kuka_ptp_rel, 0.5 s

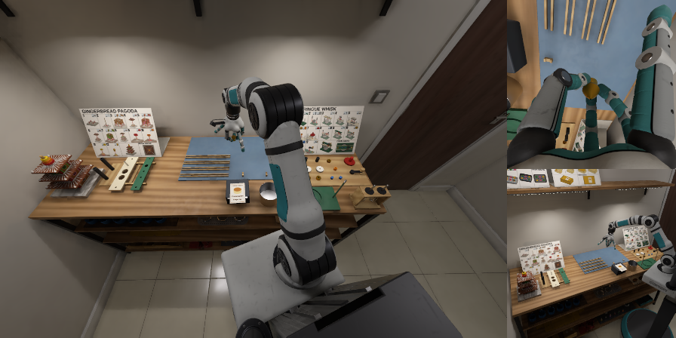R joints -1 36 82 2 54 58, 709 16 1069, 13 3 -99, 51 -86 4, 15, tips 0 -16 146, 100 -33 140, 9 12 146, -9 13 146, -91 -29 145. Torso joints 746. Base. Camera 14 161 1685, 58 -22 -78, -35 -94 0

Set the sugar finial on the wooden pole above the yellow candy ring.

PTP_REL {A1 -8.30, A2 -2.09, A3 -1.95, A4 0.87, A5 7.58, A6 19.96}
GRIP(0.1)
SET_little({little_x 1.7, little_y 0.0, little_z 0.0})
